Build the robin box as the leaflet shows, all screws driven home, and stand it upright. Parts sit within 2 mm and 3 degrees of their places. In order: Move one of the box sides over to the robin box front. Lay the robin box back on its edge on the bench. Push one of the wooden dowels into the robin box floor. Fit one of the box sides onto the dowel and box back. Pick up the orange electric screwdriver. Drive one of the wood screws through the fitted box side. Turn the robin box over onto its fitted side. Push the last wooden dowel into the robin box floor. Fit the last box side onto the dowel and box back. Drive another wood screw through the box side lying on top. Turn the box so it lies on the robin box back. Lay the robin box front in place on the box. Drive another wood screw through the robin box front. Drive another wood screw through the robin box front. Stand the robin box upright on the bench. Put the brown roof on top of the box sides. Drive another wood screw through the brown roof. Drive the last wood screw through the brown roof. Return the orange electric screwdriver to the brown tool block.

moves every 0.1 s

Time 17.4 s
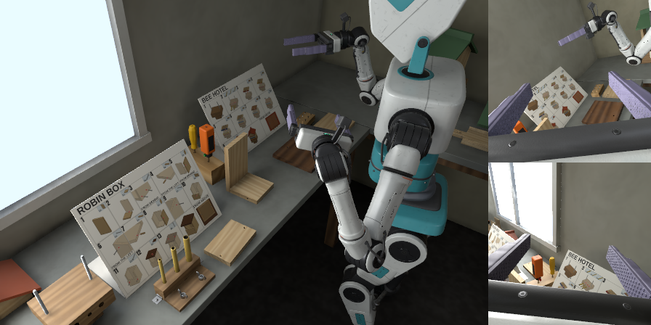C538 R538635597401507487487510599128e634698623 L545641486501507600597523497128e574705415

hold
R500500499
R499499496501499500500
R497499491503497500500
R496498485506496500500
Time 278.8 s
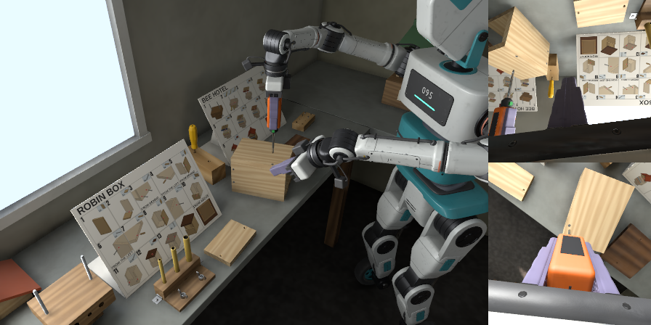C538 R520668516501600500515500599042e568617571 L517674463446566552442515420000e622618398

L524514503518481497510e525489486
L524515504518480498500
L523513505517481500536
L517509505514486501500
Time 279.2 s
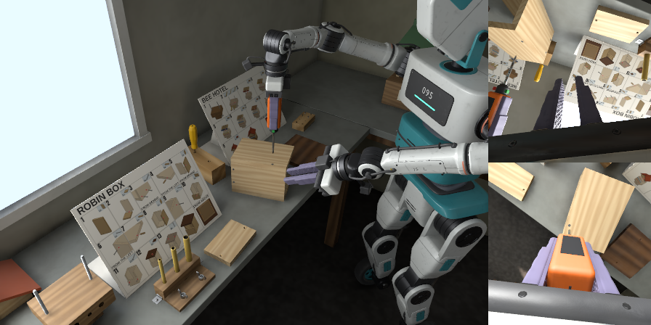C538 R520668516501600500515500599042e568617571 L528680464432554550468540414031e630609396

L510506503510491501500e501489506
L506505501507493500500e502505496
L506506500506493500500e502508494
L507506501506494501500e500506496
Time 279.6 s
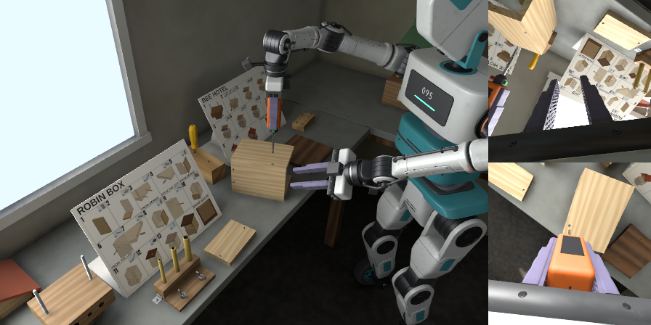C538 R520668516501600500515500599042e568617571 L531682465426547548478550416036e631607396

L509506502507493501514e500507496
L513509505512488502500e498516493
L517512506517483503500e494527491
L518513506520481504500e492542488
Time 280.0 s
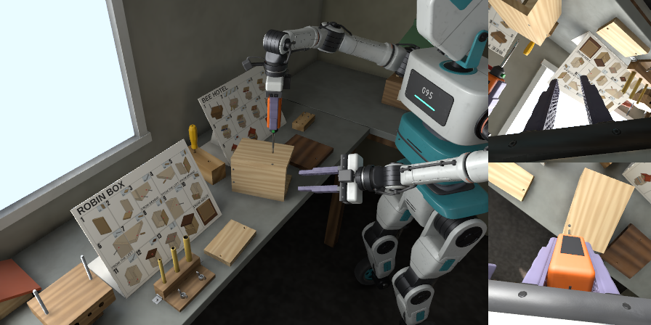C538 R520668516501600500515500599042e568617571 L537686467416537541491565424044e630614393

L517513506520482505500e493560487
L516512505520482506500e495569489
Re500500500 L516511504521482507500e497573496
L516511504521483507500e494567506
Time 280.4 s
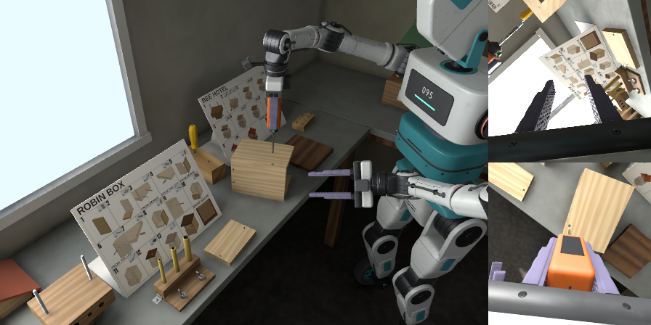C538 R520668516501600500515500599042e568617571 L545692469405520524504585448050e627643389

L515512505521483507500
L515512506521484507500
L515512506521485507500
L513510504519486506500
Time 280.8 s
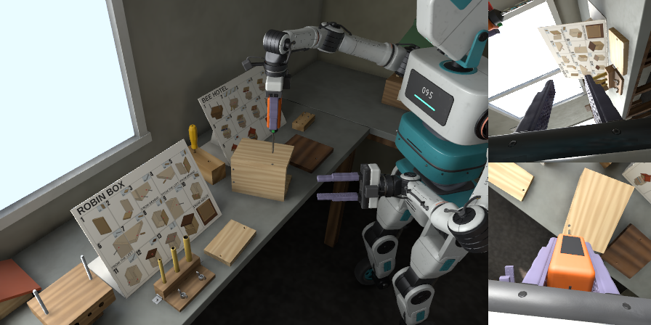C538 R520668516501600500515500599042e568617571 L551697471400506504505598479050e622667398

L510508504516488505500
L507506503512492504500e503530517
L505504502508495503500e507522510
Le504511505
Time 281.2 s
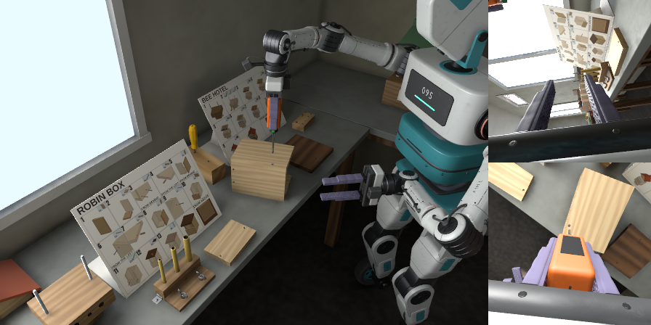C538 R520668516501600500515500599042e568617571 L555700473400501491501600500050e623680406

hold
L500500500500500500500
hold
B500500498
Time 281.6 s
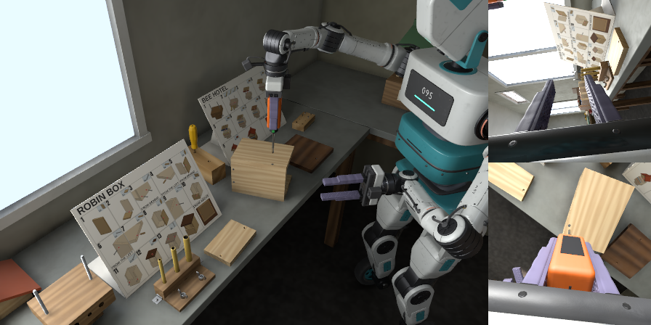C538 R520668516501600500515500599042e568618571 L555700472401500490500600500050e623681406

B500500490
B500500476
R500499502 L500500502 B500500461
B500500448
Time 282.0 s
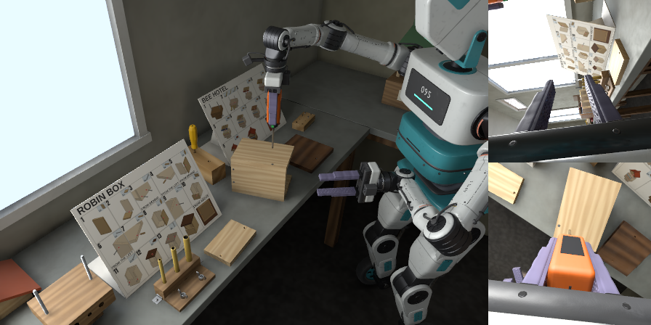C538 R520668526501600500522500598042e572618578 L552700481400500497500600500050e616681410

B500500438
R501499501 B500500433
B500500433
B500500437
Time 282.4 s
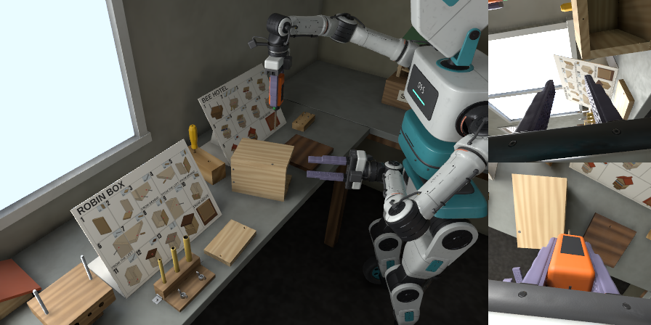C538 R526668556500600500541500591042e587618596 L548700505401500517500600500050e595681423

B500500444
B500500454
R500498499 B500500468
B500500484
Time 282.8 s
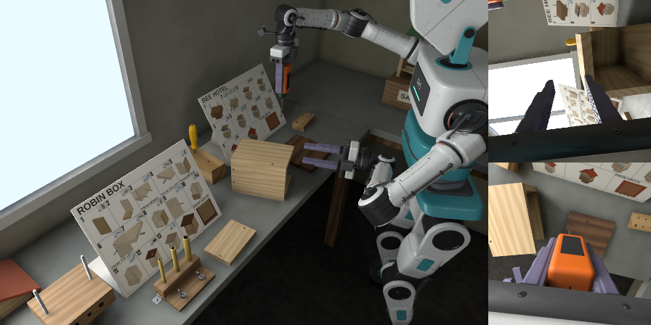C538 R533668576500600499554500584042e599618607 L547700522405500531500600500050e583681434

R499499497 L500500498
hold
hold
hold
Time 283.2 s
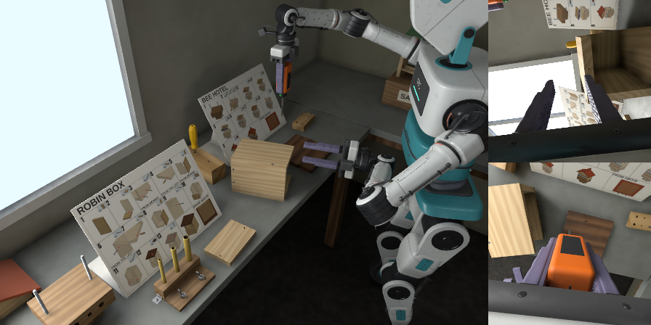C538 R533668576501600500554500584042e599618607 L547700523405500532500600500050e582681434

R501499502 L499501500
R502499511 L492510501
R504499524 L486519503
R507499537 L484522504
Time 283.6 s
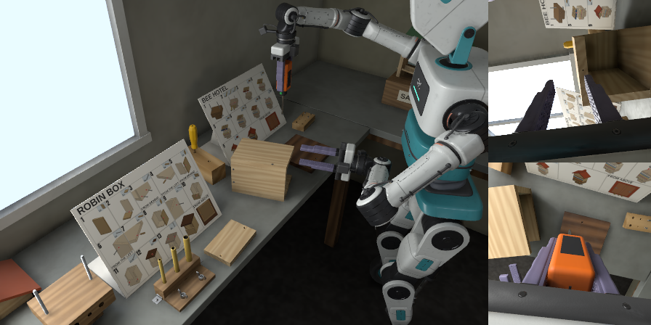C538 R534668582500600500554500584042e601618611 L544705523405500532500600500050e583682435

R508499543 L486520503
R507499537 L492512501e499500504
R505498526
R503498513
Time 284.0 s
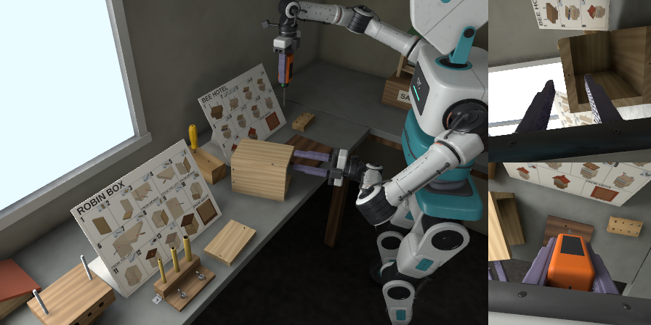C538 R537668598500600499554500584042e606619620 L540710524405500532500600500050e583683436

hold
hold
hold
R500499500
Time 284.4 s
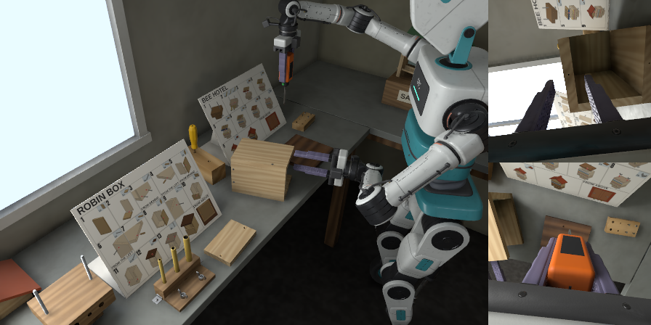C538 R537668599501600500554500584042e607619620 L540710524405500532500600500050e583683436

L498500500
L490500502500499501500
L481499505
L476499508
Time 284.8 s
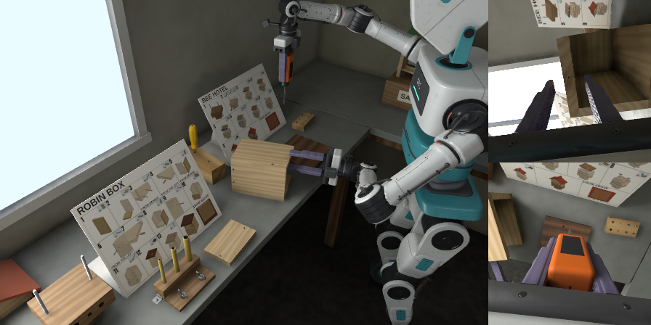C538 R537668599501600500554500584042e607619620 L534710526405499531499600500050e582682437

L473500509e493493507
L472500509e492492508
L471500509e493494508
L471500509e494495508
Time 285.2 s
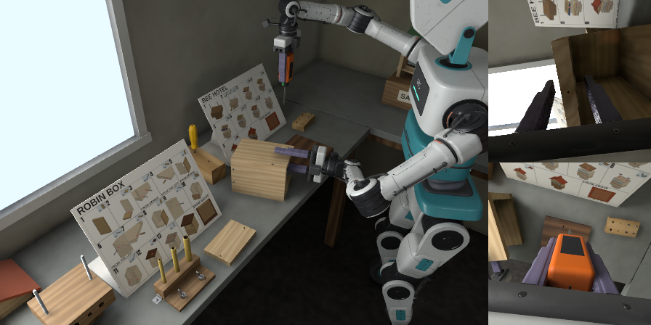C538 R537668599501600500554500584042e607619620 L521710530405499531499600500050e579680441

L472499508e495495509
L476499507e496495508
L481500506e496496507
L489500503
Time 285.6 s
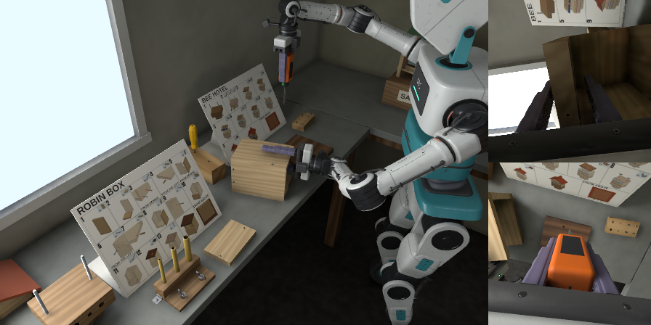C538 R537668599501600500554500584042e607619620 L511710533405499531499600500050e577678445

hold
hold
L501500499500500500460
L501500499500500500460
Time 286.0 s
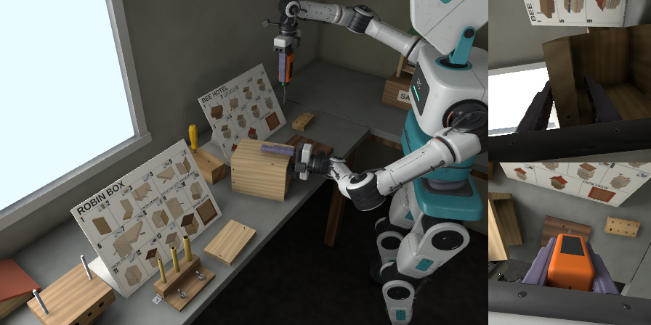C538 R537668599501600500554500584042e607619620 L511710533405499531499600500050e577678445

L500500500500500500460
L500500500500500500460
L500500500500500500473
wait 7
L500498500
hold
hold
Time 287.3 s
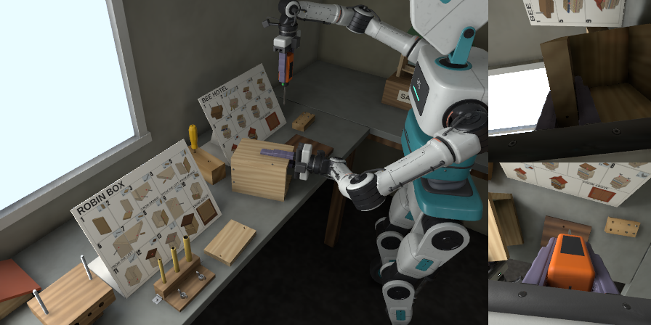C538 R537668599501600500554500584042e607619620 L511710533405500531500600500018e577678445

L500487501501500500500
L500476502503500499500
L500468505508501498500
L501470508514503496500e497490495
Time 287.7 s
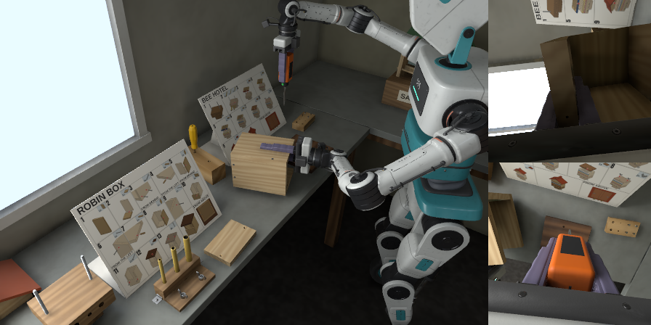C538 R537668599501600500554500584042e607619620 L511703534405503531505600505018e576675442

L501473509518504494500e498492494
L501477506519503493500e500496493
L502482504519503492500e502499491
L502486502520503492500e504501490
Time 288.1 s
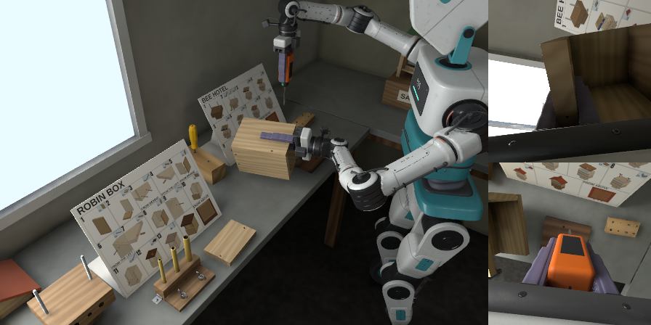C538 R537668599501600500554500584042e607619620 L511694538408506538520593532018e576672439

L502493499520503492500e506504488
L502498497520503492500e508506487
L502503495520504492500
L502506494520504492500
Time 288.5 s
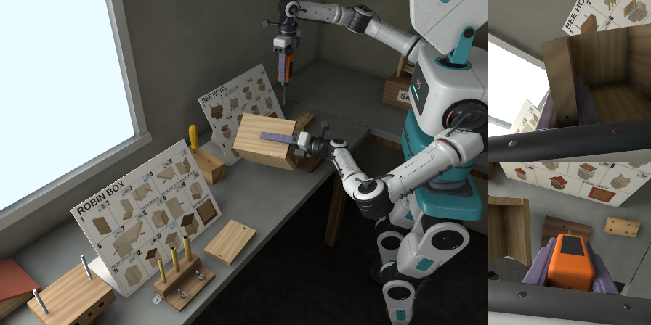C538 R537668599501600500554500584042e607619620 L512693537411507546535575556018e579674432

L503511492519503491500
L503514491520503491500e513511486
L503519489520503490500
L503523489520504490500
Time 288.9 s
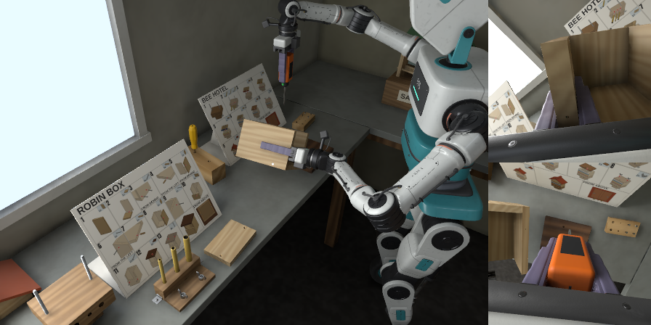C538 R537668599501600500554500584042e607619620 L513701533415506553548550572018e585679425

L503525490521504490500
L504527491520503490500e518518495
L505528494519503490500e515517499
L504527496519503491500e514517502
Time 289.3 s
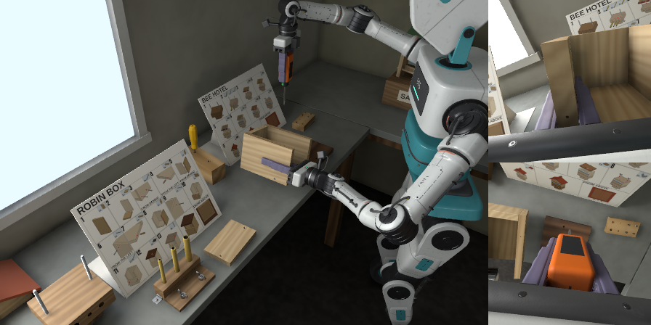C538 R537668599501600500554500584042e607619620 L514714529420503560559519578018e593687422

L504522499516503492500e510514505
L504513501511502494500e505508505
L502504501506500497500
L501499500504500499500
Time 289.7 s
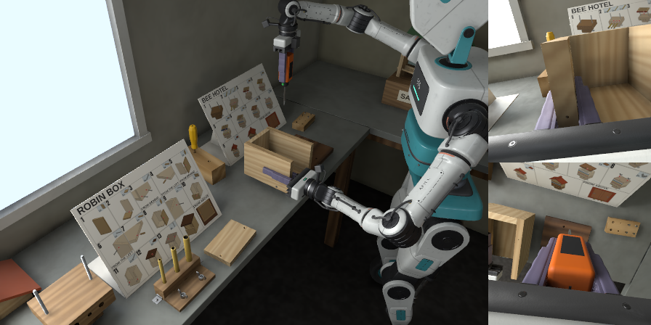C538 R537668599501600500554500584042e607619620 L515722529422501562562503578018e596691424

hold
hold
hold
L501507501503499499500
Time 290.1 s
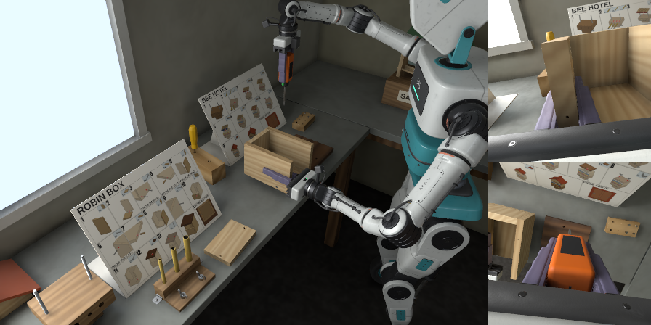C538 R537668599501600500554500584042e607619620 L515722529422501563563502578018e596691423

L502517501504499499500
L502519501
L501513500
L501505500503500499500
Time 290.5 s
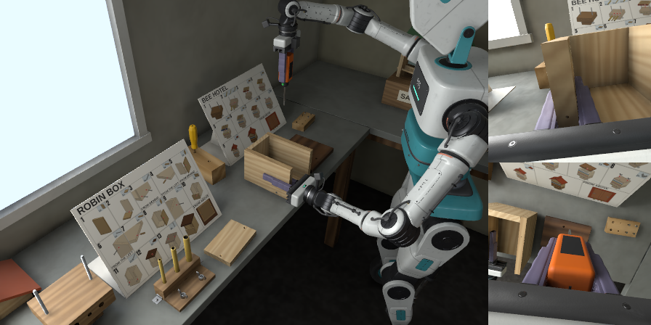C538 R537668599501600500554500584042e607619620 L516730529422500562562501578018e598694427

L501500500
hold
hold
L501498500501500500526
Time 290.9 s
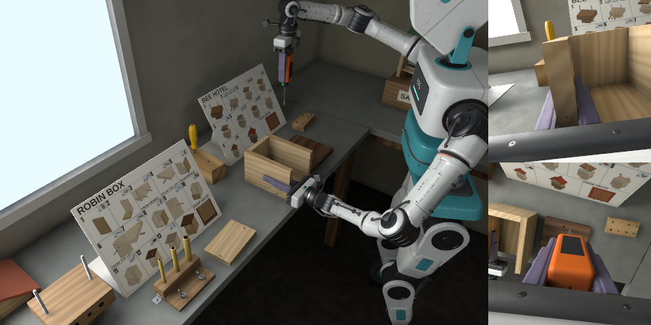C538 R537668599501600500554500584042e607619620 L516731529422500562562500578018e598695427

hold
L501499500502500500500
hold
L501502499
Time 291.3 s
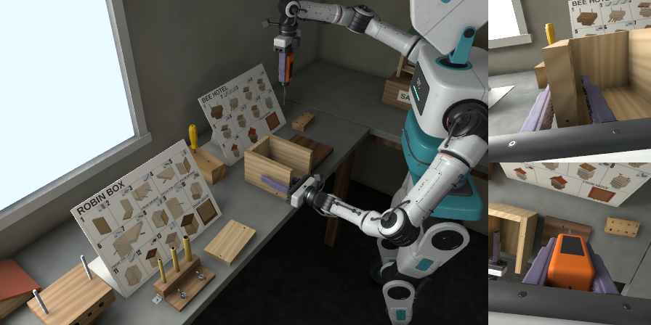C538 R537668599501600500554500584042e607619620 L516730529422499562562499578044e598695428

hold
L502502498
L510501493
L519500486
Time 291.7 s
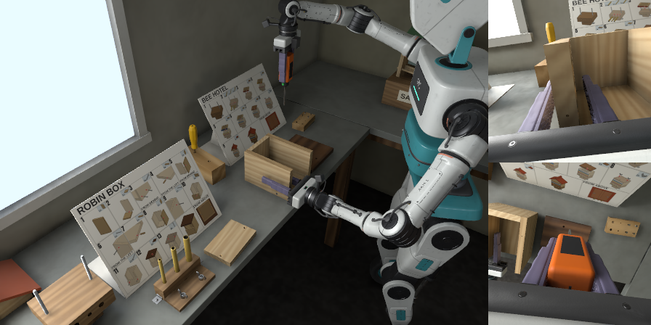C538 R537668599501600500554500584042e607619620 L517730528422499562562498578044e599695426

L527500479e512494476
L534500474e515491472
L536501473e518491472
L534500474e518491475
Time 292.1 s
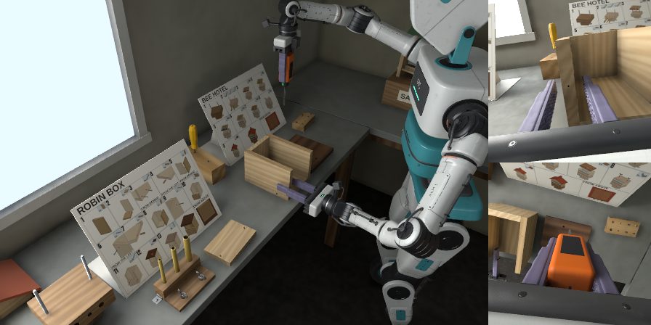C538 R537668599501600500554500584042e607619620 L531730517422500562562498578044e605691414

L527500479e514492481
L519500486
L510500493
L503500498
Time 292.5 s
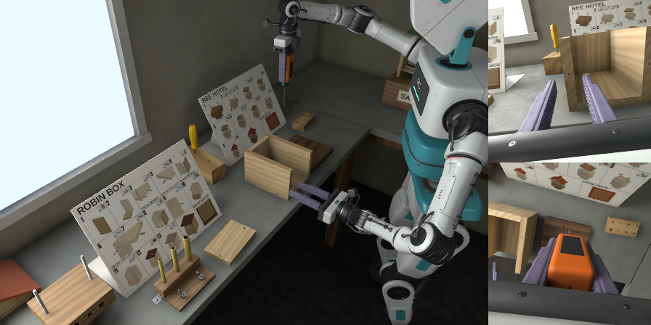C538 R537668599501600500554500584042e607619620 L540730510422500562562498578044e610689408

hold
hold
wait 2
L500501500
hold
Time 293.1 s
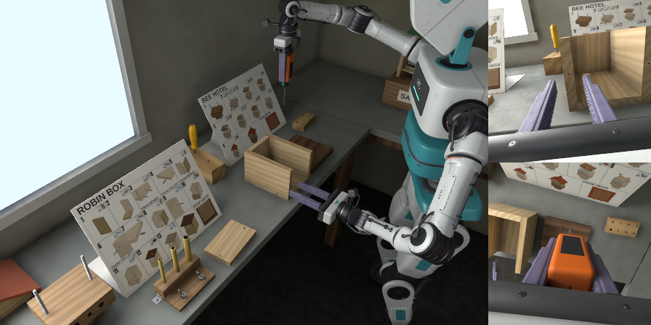C538 R537668599501600500554500584042e607619620 L540731510422499562562499578044e610689408

hold
hold
L510492493500500501500
L519483489499501504500
L516472497497505512500
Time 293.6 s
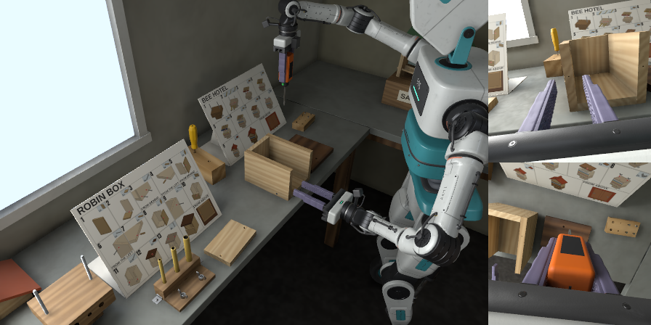C538 R537668599501600500554500584042e607619620 L544727507422498563563501578044e612686404

L508462509496508520500
L505456515495509524500
L508454517494510526500e488489499
L513456517494511527500
